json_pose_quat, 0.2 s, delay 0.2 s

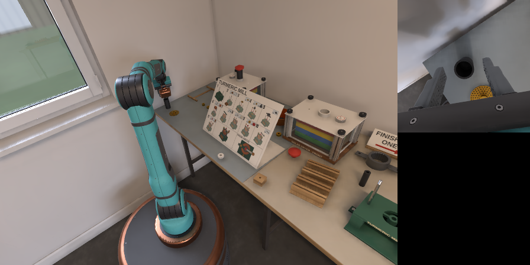R 364 607 111, 9 32 -94, 97 -26 0, 56. Base. Camera -32 -697 754, 33 73 -60, 85 -51 -15
{"arm": {"position": [0.364, 0.607, 0.111], "rotation": [0.103, -0.781, -0.600, -0.136], "gripper": 0.056}, "base": [0.000, 0.000, 0.000]}

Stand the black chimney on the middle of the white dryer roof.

{"arm": {"position": [0.360, 0.609, 0.103], "rotation": [0.105, -0.780, -0.601, -0.136]}}
